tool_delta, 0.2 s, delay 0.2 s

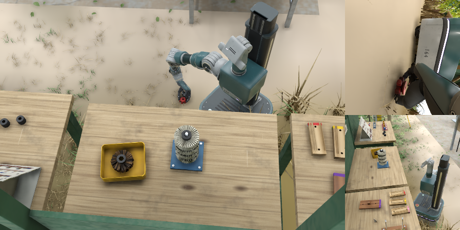R -31 2316 1415, -26 63 -73, 95 1 -33, 26, tips 15 18 124, 15 73 125, 7 44 67, -10 40 59, -21 39 54. Base. Camera 2329, -4 87 49, 100 5 0

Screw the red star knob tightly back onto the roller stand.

R489499490500518500485t502521496i503478495m500500496r500501498l500501498 B500500500
